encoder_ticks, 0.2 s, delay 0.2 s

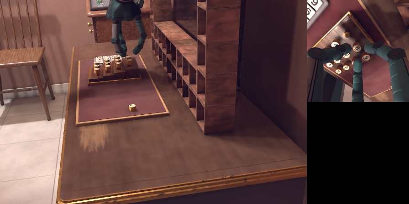R joints 48 21 66 39 -97 74, 397 -252 850, 2 -2 -100, -53 -85 1, 29, tips 0 -23 152, 20 11 153, -19 11 152. Torso joints 804. Base. Camera -482 -825 1143, 80 45 -41, 47 -88 -5
2597,2283,2802,2487,948,2894,29,0,-23,152,20,11,153,-19,11,152,804,0,0,2048

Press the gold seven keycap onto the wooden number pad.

2665,2215,2946,2300,767,2430,29,0,-22,152,20,11,152,-19,11,152,804,0,0,2048
